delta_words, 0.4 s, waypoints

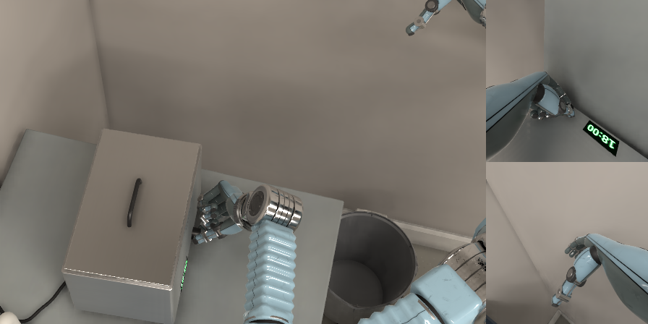R 349 1116 990, -81 56 -20, -27 -5 96, 108, tips 16 23 126, 25 155 127, 7 155 127, -11 156 122, -28 156 103. L 0 1338 616, -77 55 -33, -12 -62 -78, 0, tips 17 -73 127, 16 -107 128, 7 -67 81, -9 -63 68, -21 -60 60. Camera 2254, 5 87 50, 100 -6 0

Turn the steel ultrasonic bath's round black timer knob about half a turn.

R right 0 tipaway 0 L right 0 tipnear 10 tipleft 1 open 1t499497499i500504499m500498498r500500501l501500500
